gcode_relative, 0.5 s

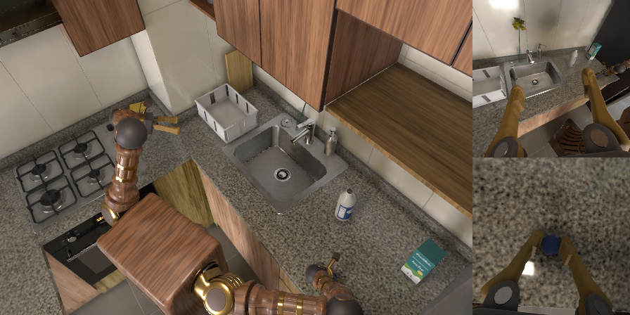R 405 -431 918, 48 -17 -86, -34 -94 -1, 31. L 403 302 1338, 65 -66 -37, -55 -75 38, 100. Camera -112 -517 2272, 44 44 -78, 62 -78 -9

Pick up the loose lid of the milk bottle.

T1 G91 G1 X4.9 Y97.6 Z24.7 A-0.1 B-0.2 C11.4 S23.8
T2 G91 G1 X53.5 Y-89.0 Z-76.7 A-35.7 B22.5 C-0.4 S100.0
